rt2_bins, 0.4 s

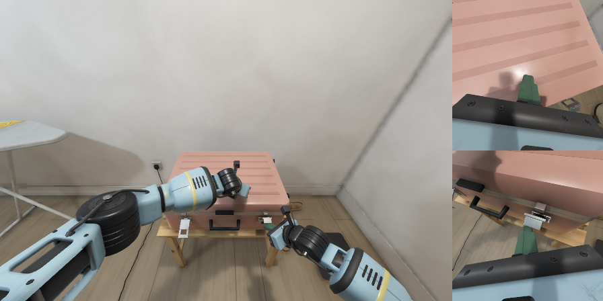R 541 -169 162, 60 38 -70, 55 -84 1, 0. L 669 -62 236, 51 -27 -82, -48 -88 0, 0. Base. Head 0 35. Camera 217 0 779, 81 0 -58, 0 -100 0

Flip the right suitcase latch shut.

0 137 127 137 119 142 119 255 128 128 128 128 128 128 255 128 128 128 128 128
